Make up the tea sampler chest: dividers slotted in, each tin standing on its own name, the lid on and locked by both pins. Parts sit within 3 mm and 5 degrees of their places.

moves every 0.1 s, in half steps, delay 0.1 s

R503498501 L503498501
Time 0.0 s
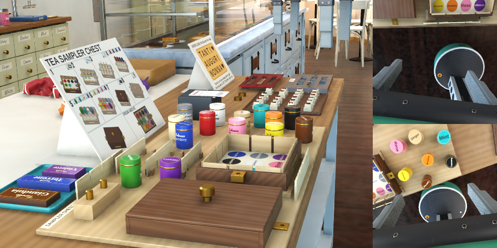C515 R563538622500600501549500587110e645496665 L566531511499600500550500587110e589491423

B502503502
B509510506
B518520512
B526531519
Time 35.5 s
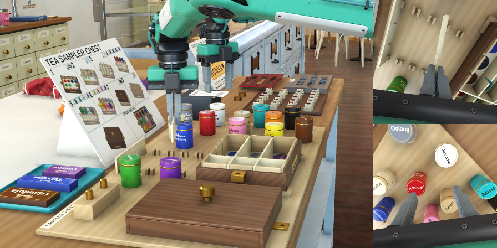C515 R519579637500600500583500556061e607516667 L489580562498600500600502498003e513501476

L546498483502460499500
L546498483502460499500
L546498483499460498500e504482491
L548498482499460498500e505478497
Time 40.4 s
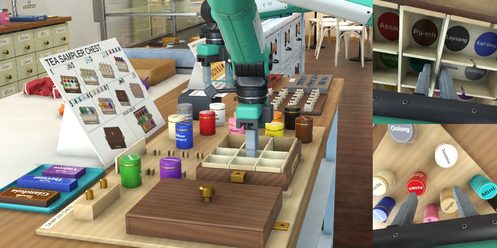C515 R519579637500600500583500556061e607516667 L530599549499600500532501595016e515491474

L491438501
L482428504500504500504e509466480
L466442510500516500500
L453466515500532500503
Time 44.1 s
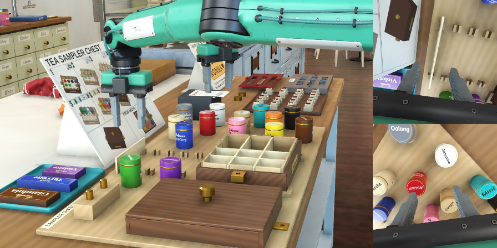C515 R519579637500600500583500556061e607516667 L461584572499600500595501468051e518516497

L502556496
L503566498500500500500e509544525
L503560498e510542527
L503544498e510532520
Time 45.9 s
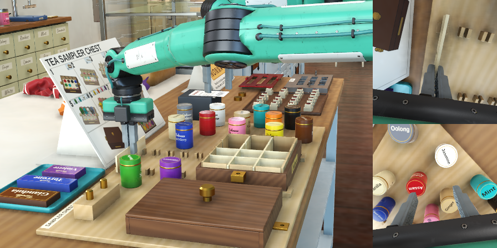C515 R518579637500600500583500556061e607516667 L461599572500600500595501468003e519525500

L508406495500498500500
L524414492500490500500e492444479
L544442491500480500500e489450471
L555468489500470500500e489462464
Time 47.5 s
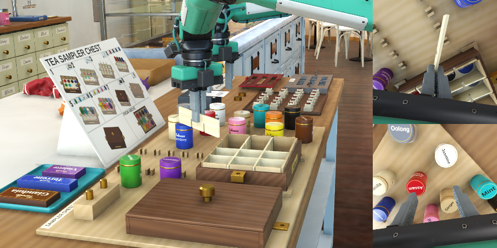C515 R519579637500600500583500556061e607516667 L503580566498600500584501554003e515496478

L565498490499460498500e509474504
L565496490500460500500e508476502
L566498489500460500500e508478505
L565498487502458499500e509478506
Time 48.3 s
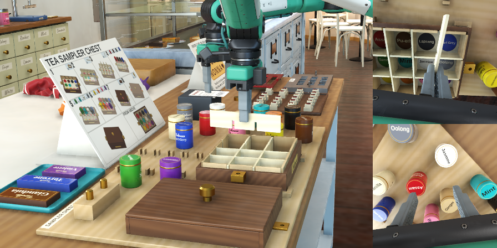C515 R519579637500600500583500556061e607516667 L530581562498600500540501592003e519484480

L530520495500486500500
L516518495
L505510497
L502504496
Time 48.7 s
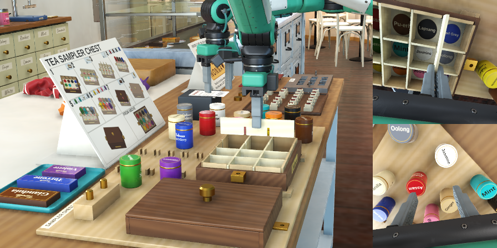C515 R519579637500600500583500556061e607516667 L535584562498600500531501595003e520483483

hold
hold
hold
L499506498
L499514498
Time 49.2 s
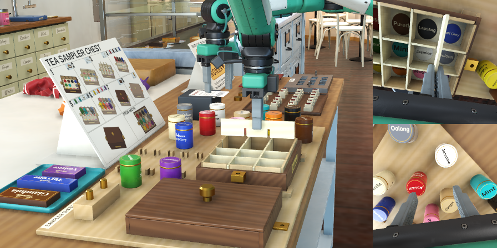C515 R519579637500600500583500556061e607516667 L535585562498600500531501595003e520483483

L502520499
L502518499
L502518499
L501520497
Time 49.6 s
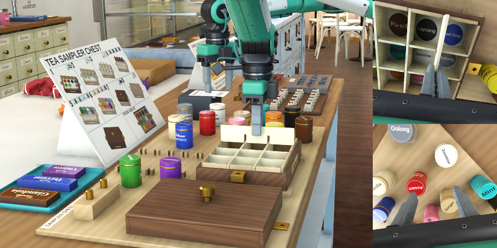C515 R519579637500600500583500556061e607516667 L535589562498600500531501595003e520485484

L501524497
L501526497
L501528497
L502528499e497516511
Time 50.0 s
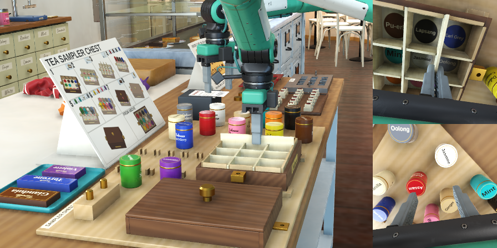C515 R519579637500600500583500556061e607516667 L535595562498600500532501595003e519489485

L502522499
L502512499
hold
hold
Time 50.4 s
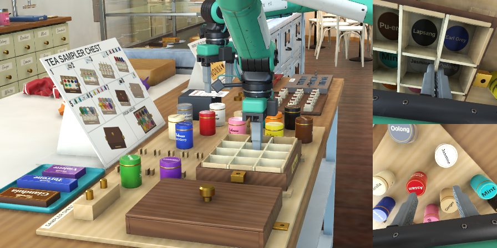C515 R519579637500600500583500556061e607516667 L535599562498600500532501595003e519491487

hold
hold
L501500497500500500513
hold
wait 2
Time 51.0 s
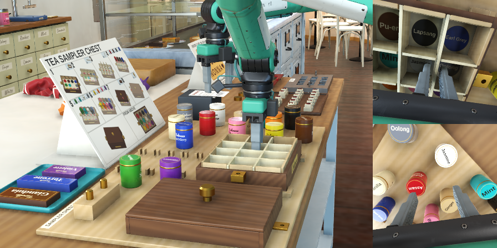C515 R519579637500600500583500556061e607516667 L535599562498600500532501595016e519491487

hold
hold
R494502490502504499500 L501482497
R484508482502510499500 L500464496
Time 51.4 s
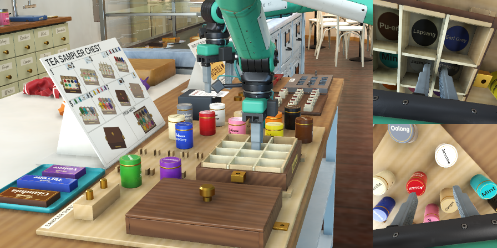C515 R518579637500600500583500556061e607516667 L535599562498600500532501595016e519491487

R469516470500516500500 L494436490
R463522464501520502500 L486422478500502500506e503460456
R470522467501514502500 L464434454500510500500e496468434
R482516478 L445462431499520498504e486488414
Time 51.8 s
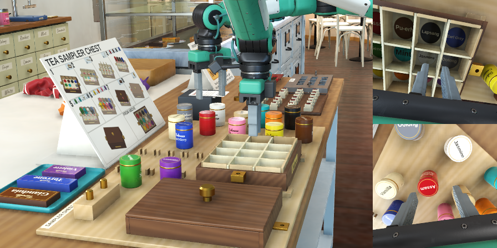C515 R512583631500600500589500546061e600517664 L532586559498600500533501595022e519485481

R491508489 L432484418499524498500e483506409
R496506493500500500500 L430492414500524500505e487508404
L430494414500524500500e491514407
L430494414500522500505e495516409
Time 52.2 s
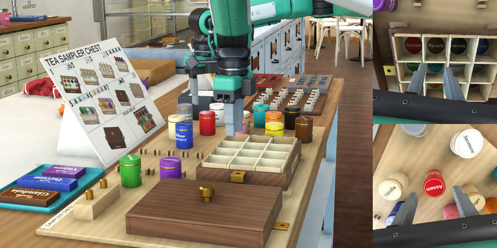C515 R510585629500600500589500545061e597519662 L520582545499600500546501589031e517483463

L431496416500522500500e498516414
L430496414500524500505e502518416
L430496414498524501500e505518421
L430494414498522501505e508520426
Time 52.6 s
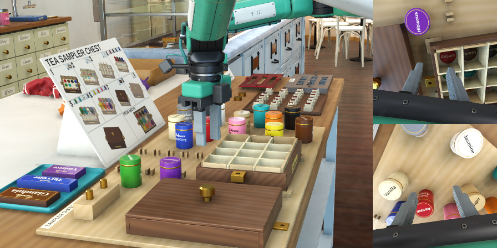C515 R510585629500600500589500545061e597519662 L504582525499600500562500578041e517486443

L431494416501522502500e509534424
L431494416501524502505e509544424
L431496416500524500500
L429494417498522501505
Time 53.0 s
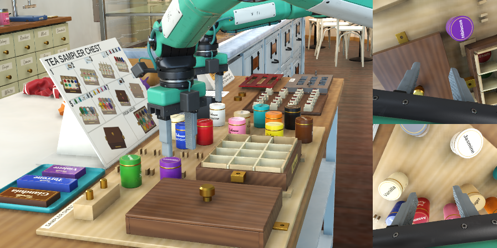C515 R510585629500600500589500545061e597519662 L489581507499600501574500567051e519492426

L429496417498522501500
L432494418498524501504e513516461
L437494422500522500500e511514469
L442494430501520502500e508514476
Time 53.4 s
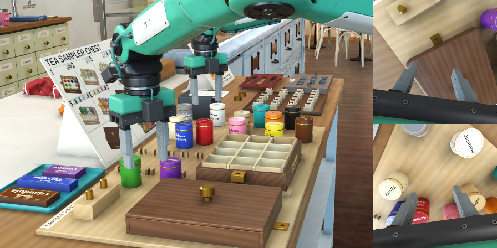C515 R510585629500600500589500545061e597519662 L474580490500600500585500553060e522497415

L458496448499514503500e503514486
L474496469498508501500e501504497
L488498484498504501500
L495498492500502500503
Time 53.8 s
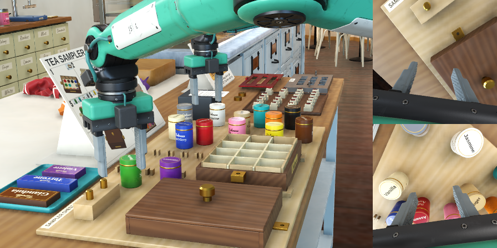C515 R510585629500600500589500545061e597519662 L466579480499600500589500546060e524499411

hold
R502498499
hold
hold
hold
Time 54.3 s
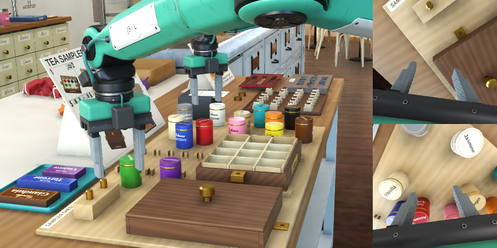C515 R510585629500600500589500545061e597519662 L466579479500600500589500545063e524499410

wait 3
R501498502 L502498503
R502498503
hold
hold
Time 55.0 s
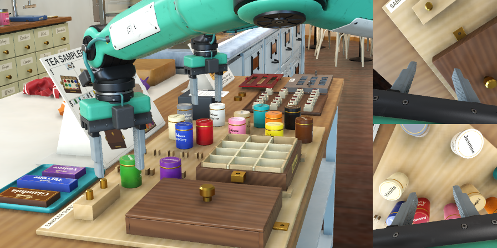C515 R510585629500600500589500545061e597519662 L466579480499600500589500545063e524499411

hold
R501498490500488500500
R499498479500476500500
R498496471500468500500
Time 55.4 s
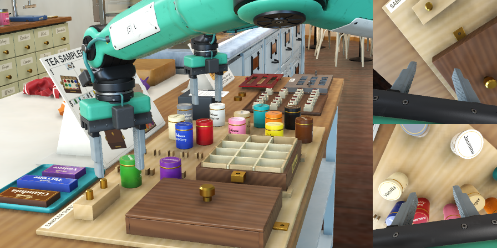C515 R510585629500600500588500548061e597519662 L466579480499600500589500545063e524499411

R498496471500464500500
R499496468500462500500
R499496468500462500500
R497496469500464500500
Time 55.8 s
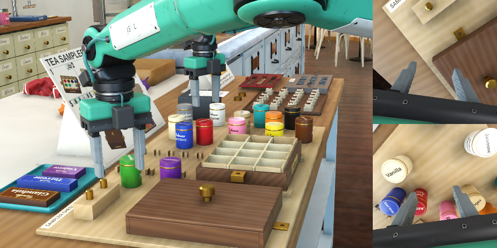C515 R509585623500600500573500568061e594519660 L466579480500600500589500545063e524499411

R498496471500464500500
R500496469500462500500e483492487
R500496469500462500500e483494487
R497496469498464501500
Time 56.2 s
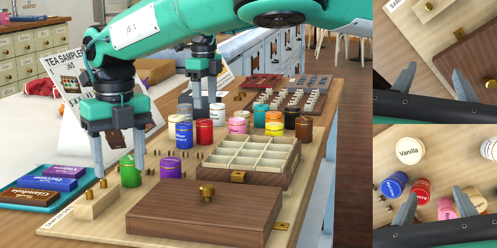C515 R508584616500600501552499585061e591518658 L466579480500600500589500545063e524499411

R497498469498466501500
R497500469500478500500
R498502471500490500500
R499504479
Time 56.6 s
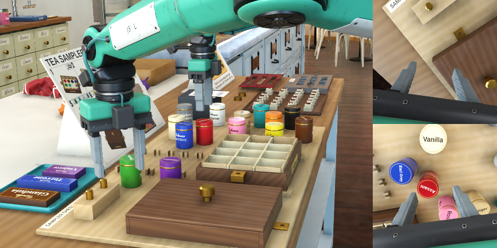C515 R508584610500600500532500595061e588518656 L466579480499600500589500545063e524499411

R501504490
R502502496
hold
hold
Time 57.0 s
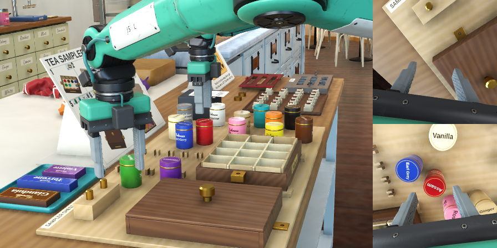C515 R507585607500600500531500595061e587519655 L466579480500600500589500545063e524499411

hold
R503510501
R503522501
R503538501
R502542499
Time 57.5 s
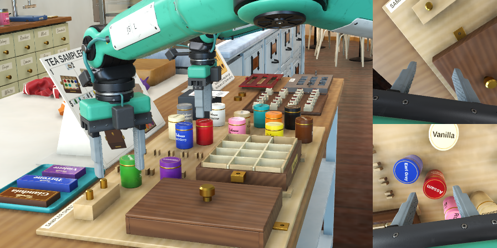C515 R507589607500600500531500595061e587520655 L466579480500600500589500545063e524499411

R502538499
R503524501
R501512502
R501506502
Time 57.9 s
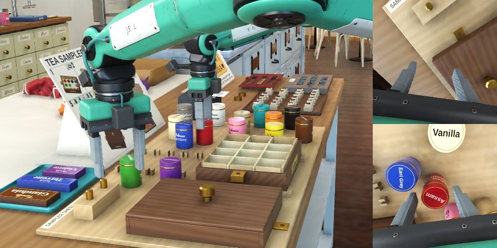C515 R507596607500600500531500595061e586524654 L466579480500600500589500545063e524499411

hold
R503500501
R503498501501500502473
hold
